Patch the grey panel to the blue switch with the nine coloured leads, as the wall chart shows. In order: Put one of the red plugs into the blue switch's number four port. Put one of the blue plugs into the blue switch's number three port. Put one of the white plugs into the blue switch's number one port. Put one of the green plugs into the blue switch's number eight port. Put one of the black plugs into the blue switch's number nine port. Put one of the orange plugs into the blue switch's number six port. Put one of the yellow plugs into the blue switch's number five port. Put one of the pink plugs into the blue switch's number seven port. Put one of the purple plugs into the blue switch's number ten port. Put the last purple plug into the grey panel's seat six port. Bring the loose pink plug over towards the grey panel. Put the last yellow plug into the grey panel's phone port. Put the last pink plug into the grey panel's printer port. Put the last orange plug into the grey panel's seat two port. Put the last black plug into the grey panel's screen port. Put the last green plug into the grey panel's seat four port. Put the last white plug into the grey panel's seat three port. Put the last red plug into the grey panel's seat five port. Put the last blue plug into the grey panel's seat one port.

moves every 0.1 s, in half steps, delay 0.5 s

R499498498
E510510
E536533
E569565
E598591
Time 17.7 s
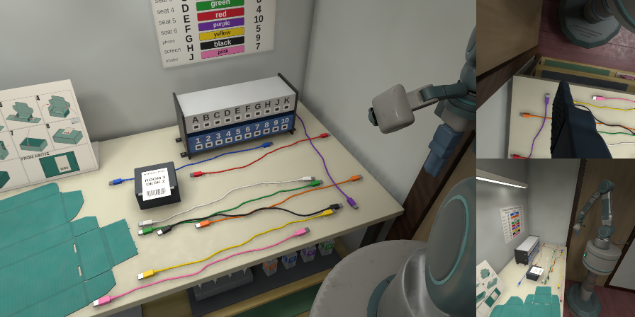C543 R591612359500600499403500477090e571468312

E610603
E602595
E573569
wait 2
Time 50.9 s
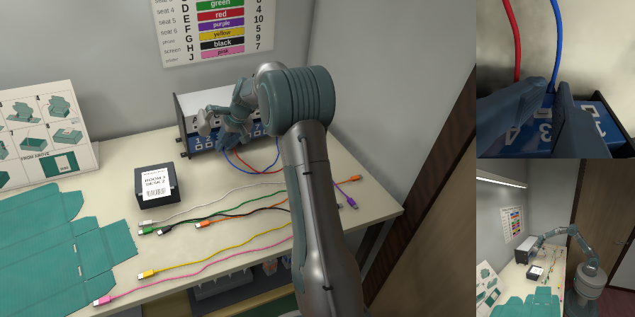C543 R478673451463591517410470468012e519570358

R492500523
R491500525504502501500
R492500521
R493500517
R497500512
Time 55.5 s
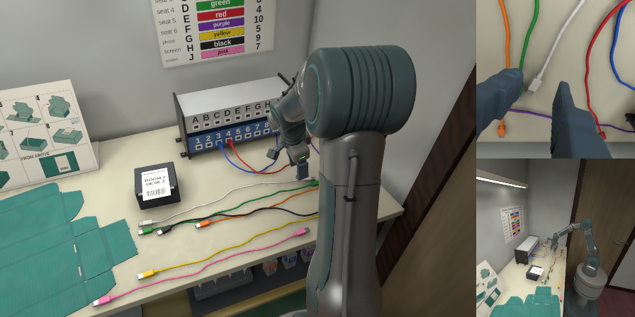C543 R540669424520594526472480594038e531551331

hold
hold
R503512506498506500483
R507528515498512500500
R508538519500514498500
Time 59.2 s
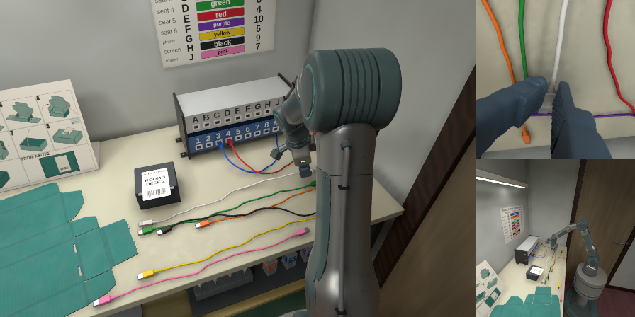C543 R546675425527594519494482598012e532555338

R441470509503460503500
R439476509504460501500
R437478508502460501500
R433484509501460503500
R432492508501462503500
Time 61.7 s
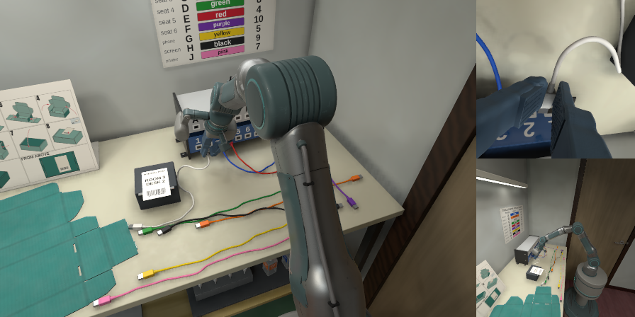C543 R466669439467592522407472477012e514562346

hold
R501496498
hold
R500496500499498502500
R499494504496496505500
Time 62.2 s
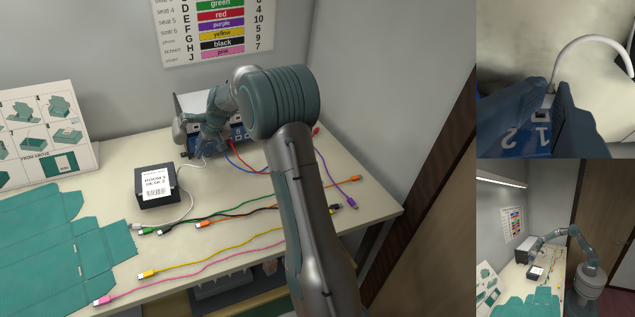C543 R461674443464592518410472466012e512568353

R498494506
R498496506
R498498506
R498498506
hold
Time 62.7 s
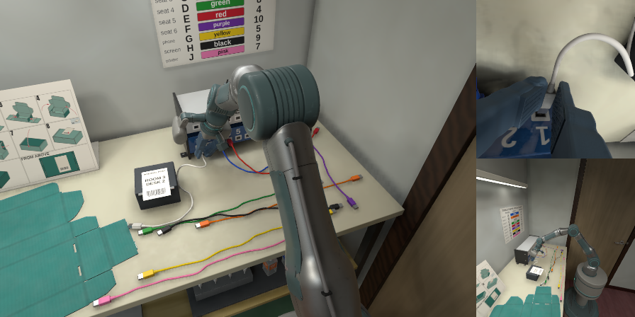C543 R461674444463591517411471466012e512568353

hold
hold
R497498510502502501500
R495498517
R493498523504502501500
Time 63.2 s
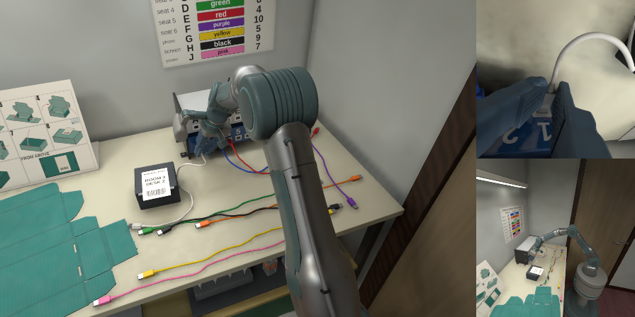C543 R461673445462591515411469465012e512570355

R493500525
hold
hold
R497500510
R498498506
R502498501502500501500
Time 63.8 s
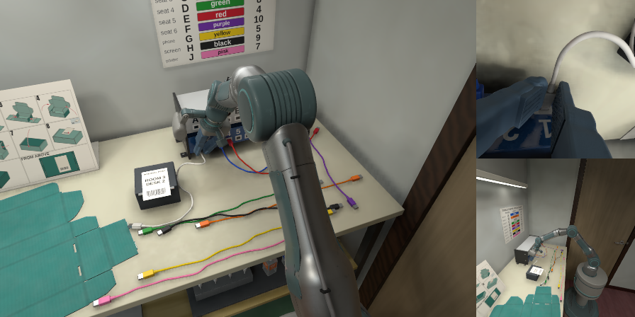C543 R460673447462591515411469466011e512571357

R503498497500500500500
hold
R503498497
hold
hold
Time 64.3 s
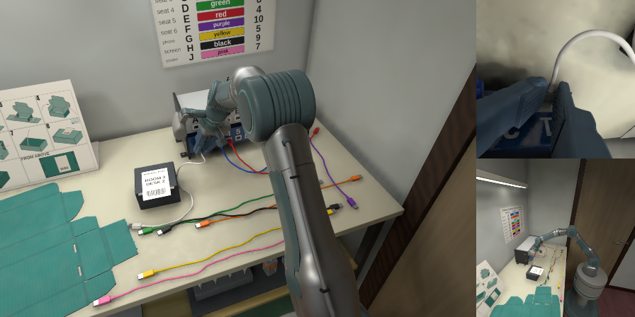C543 R460673448462591516411469466012e511572357

R503498497500500500510
R501498496500500500504
R502490494
R504476493
R517460490501502498500
R541452487501504496500
R570454487504508493522
R595466493505512489500
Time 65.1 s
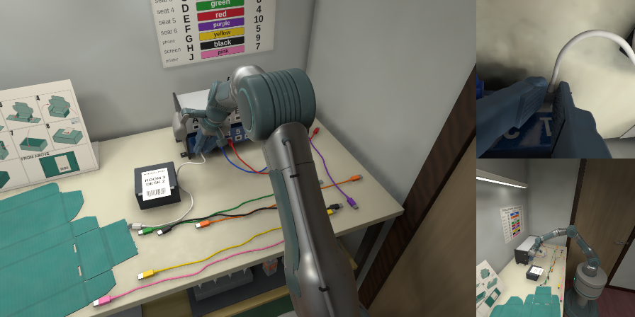C543 R460673448461591516412469465012e512571357

R609480504505514487500
R616492514508516485500
R616502522507516485500
R615508525505516485500
R615514527505516485500
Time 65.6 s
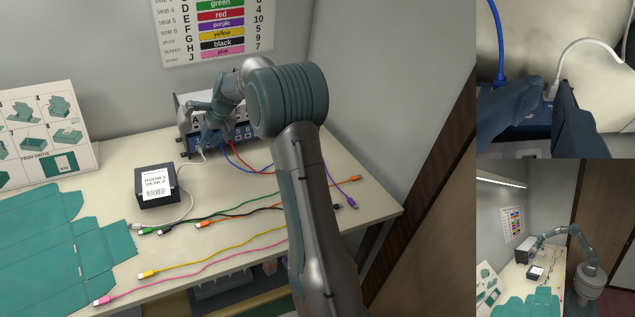C543 R468665445465592518410472468016e516565351

R615518526506516485500
R612524526506516485500
R608528523504514484500
R591528517503512486500
R563522510503510490500
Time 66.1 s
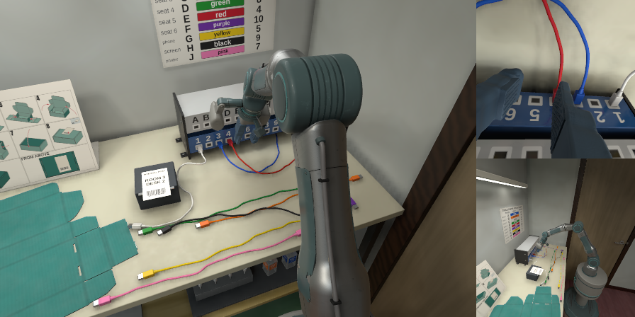C543 R494663449477594527404483478038e525561347

R536514505503506492500
hold
hold
hold
hold
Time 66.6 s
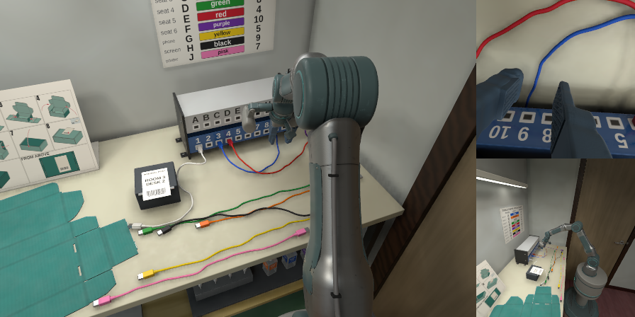C543 R526670456494594533400497492038e532563351

hold
R498498498
hold
hold
hold
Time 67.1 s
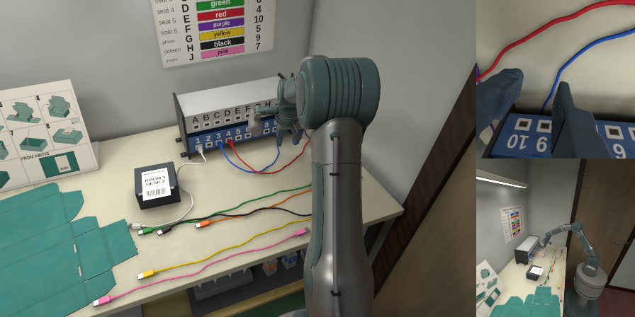C543 R530672457498594534400500494038e533564352

R498504504498498506480
R495510512495496514500
R493520522491494521500
R489528525491494526500
R491536522493494522500
R491536514495496516500
R496530506
R498522502
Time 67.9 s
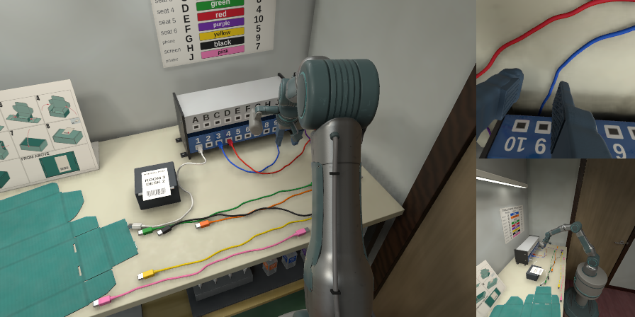C543 R530673458494594532400496493033e534566354

R498510498500500500500
hold
hold
R498502496500500500482
hold
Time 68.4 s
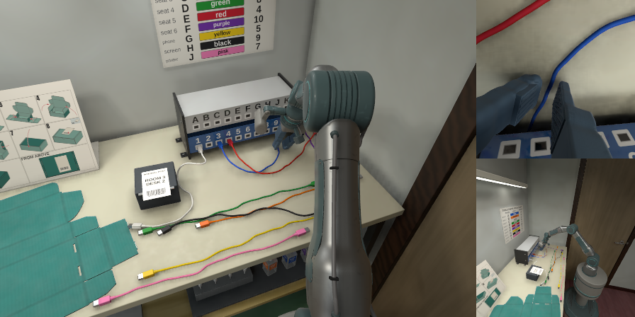C543 R528682463477594525403479490018e538575364

hold
hold
hold
hold
hold
R498492490
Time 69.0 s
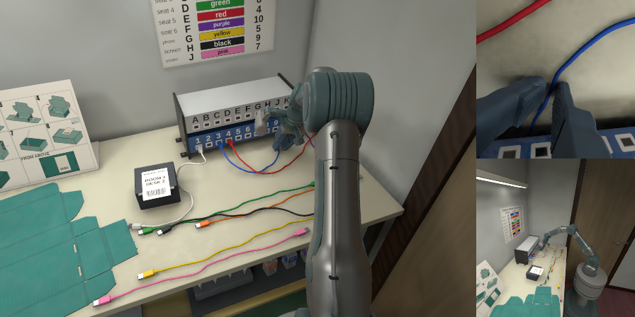C543 R528683464477594526403479490004e538575364

R501480482
R503466470500506500500
R506460456500512500500
R508472442500522500500
R510486432500530498500
R511494427500534498500
R510494426500534500500
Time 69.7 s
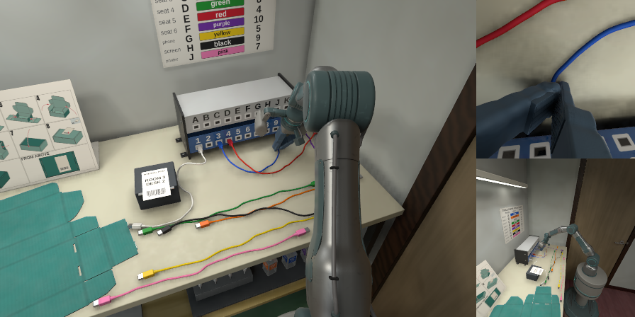C543 R528682462477594525403479490000e538574363

R509494425498534500500
R511496425498536500500
R511500428500536500500
R511506429500534500500
R510514436499532498500
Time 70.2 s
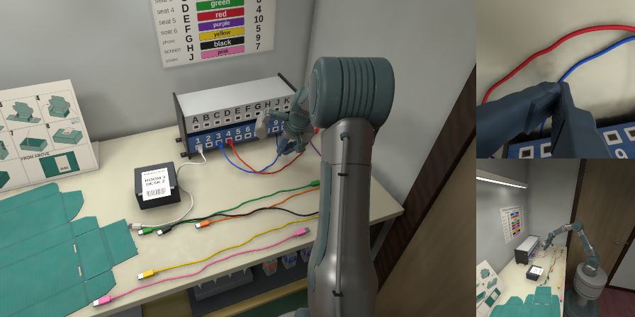C543 R530677447483594530403479511000e537562349

R508520443497528499500
R507518458498522501500
R505512472500514500500
R502504486
R499500493500502500500
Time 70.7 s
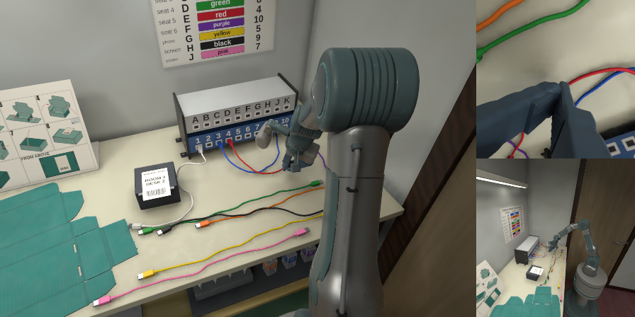C543 R533677430492594534410478538000e536553335

hold
hold
R498488507499494498516
R494478518498488497500
R488470534498480497500
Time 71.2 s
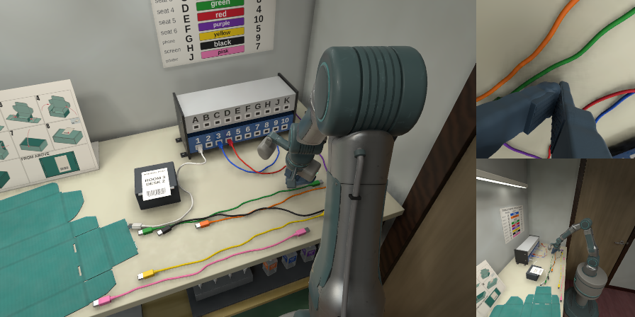C543 R535681419499594535420479555000e535551331

R485468548496474495500
R481474563497468495500
R479486570495466496500
R479496575496466496500
R478498576497468493500
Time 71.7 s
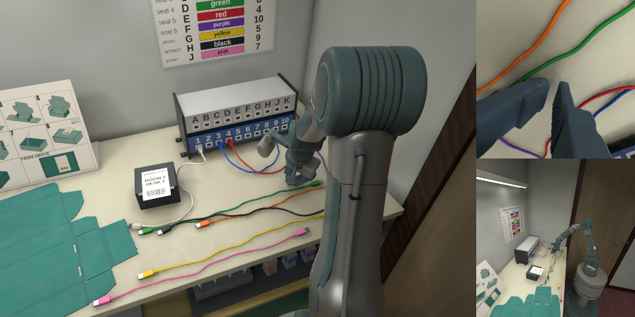C543 R535680420499594534418479554010e535551331

R476498574500468494500
R478500570500468494500
R483506565499468494500
R484514557499470494500
R489526535500474494500
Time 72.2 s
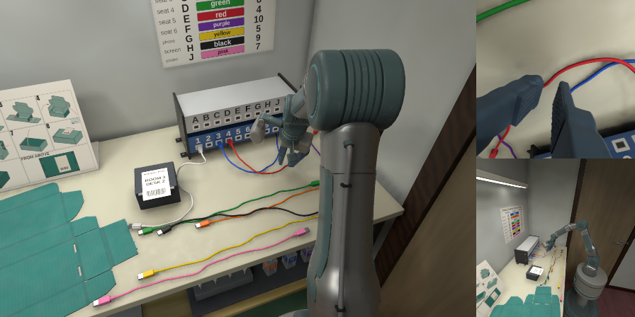C543 R530675437494596528405486528016e534557342

R494534516502478496500
R498530504502484498500
R502522498500490498500
R511510491
R522502482500504500500
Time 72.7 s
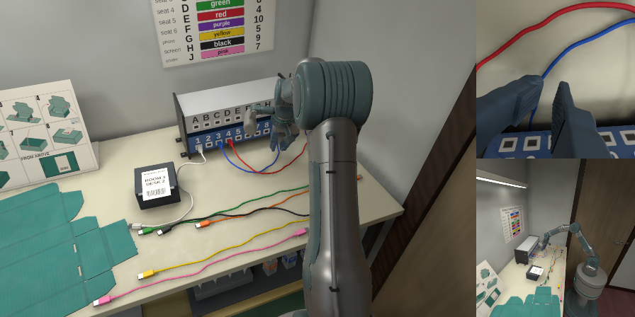C543 R525677456492597524400492500016e532568357

R535500476498508500500
R543500473498510498500
R545500470498510500500
R549500468498510500500
R554500465496512498500
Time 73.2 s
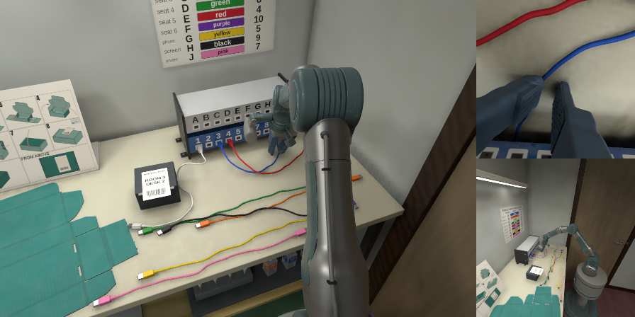C543 R524683458491597523401494486016e532572361

R557500464496512498500
R559500461496514500500
R560500459496514500500
R559500462496512498500
R558500464498512498500
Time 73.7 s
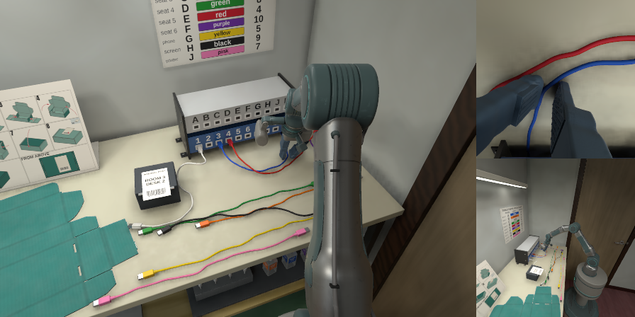C543 R535683451493597523400494495016e537568357

R555500465498512500500
R551500466498512498500
R545500472498508498500
R537500478498506498500
R522500486
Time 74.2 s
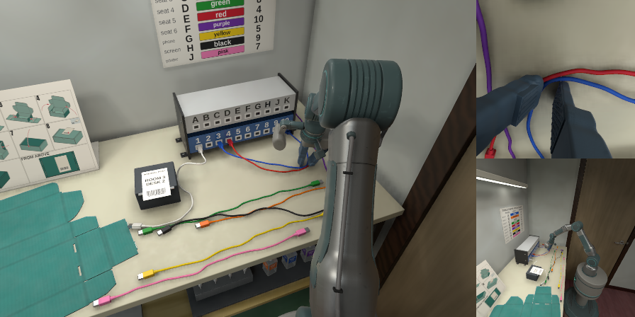C543 R549684442496598520400494507016e543565352

hold
hold
hold
hold
R504492497502506500522
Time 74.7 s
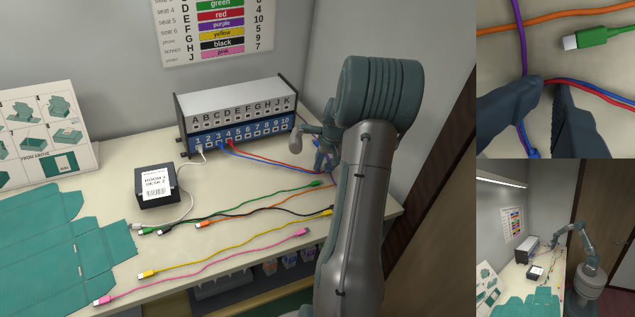C543 R561684435497598519402494517016e547562349

R501480496502514500500
R498464492502522502500
R494452491504530501500
R493446490505536503500
R490446489505538502500
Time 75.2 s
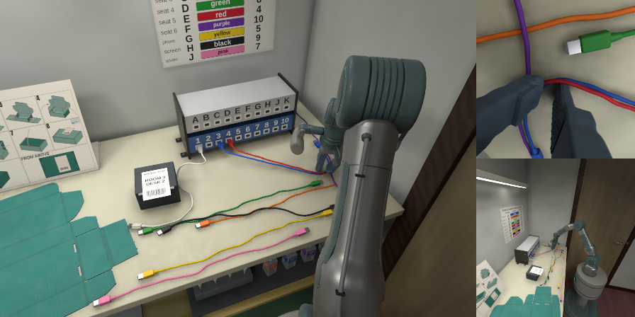C543 R562684434497598518402494517016e547562348

R490450487505536502500
R489456483505536502500
R490462480506538501500
R487468479506538501500
R484480475507536502500
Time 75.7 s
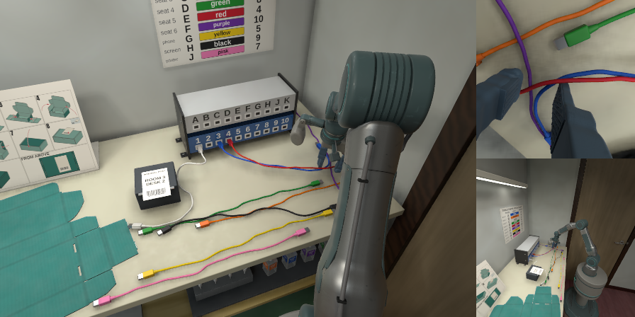C543 R562675432500598521408492539038e545558342

R482494467507536501500
R479508463506538500500
R476520462506538499500
R479526462506536499500
R481526464504534500500
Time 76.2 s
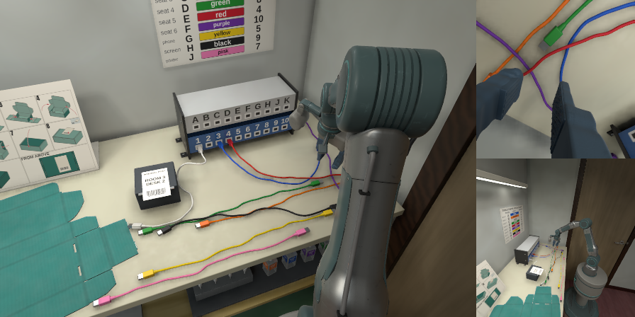C543 R559665428507597525427488568038e541552332

R486520473504526500500
R490514483503518499500
R495506490
hold
hold
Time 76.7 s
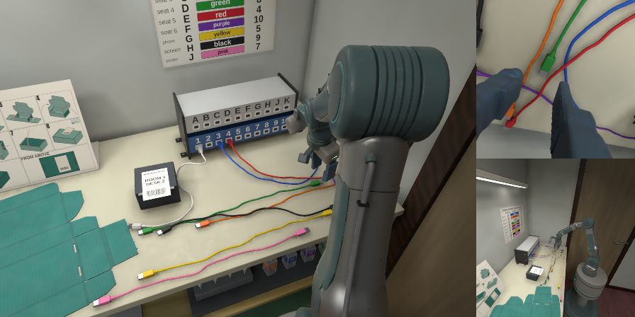C543 R554667420515595527451483586038e537549326

hold
R499506502498500506483
R500514508496500511500
R502524515495498517500
R503530518493498523500
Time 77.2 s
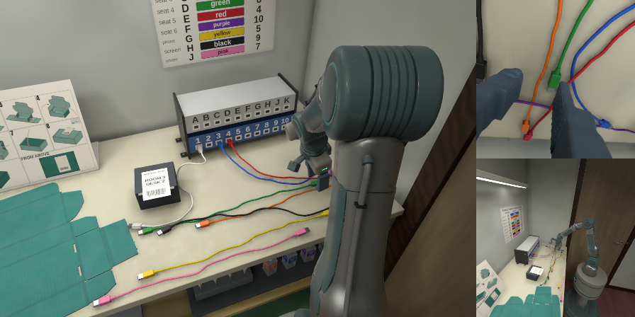C543 R552671415520594526466481592038e536549326

R502532515494498519500
R501530509496498513500
R499524502
R501518496
R501510490
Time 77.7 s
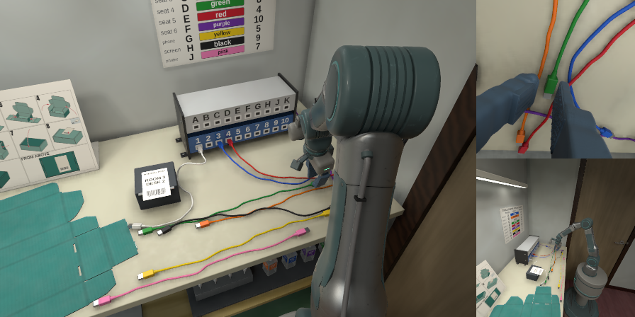C543 R552676418511597523467481593021e538551330

R502502486501500498500
R502500486503502490500
R502502494505504485500
R498502499505504483500
R500504500505504483500
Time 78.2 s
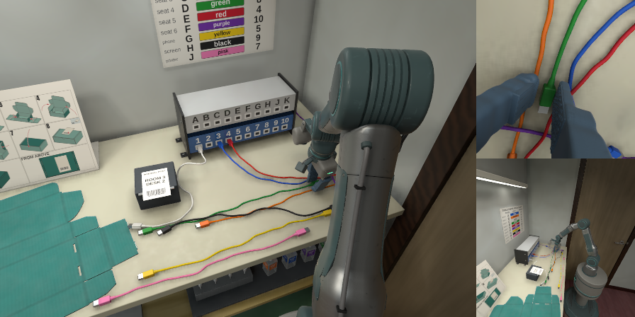C543 R553683420502598521468481593021e541554337

R500502500507502485500
R500504500505502489500
hold
R500504500501500498492
hold
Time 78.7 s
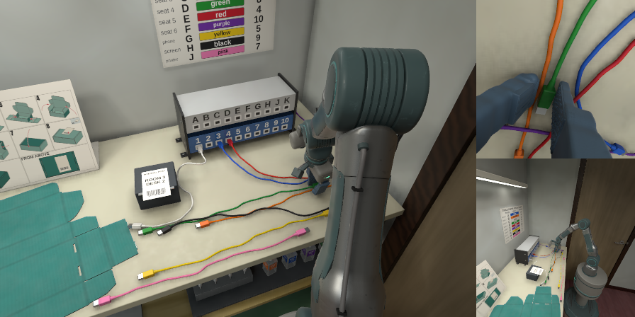C543 R553684418513596523468482593021e539554336

hold
hold
R500506500500500500493
R500506500500500500493
R500506500500500500494
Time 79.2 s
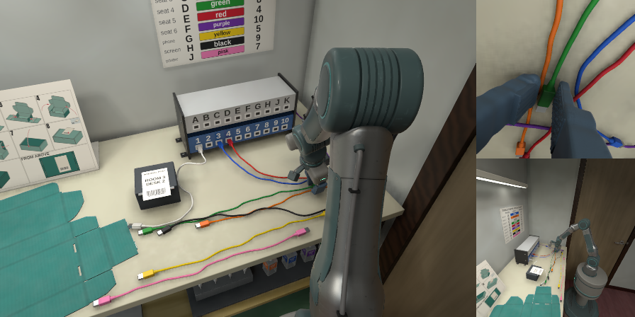C543 R553683418520594526468481593014e537553336

hold
R500496500
R500480500
R500462500
R499454498
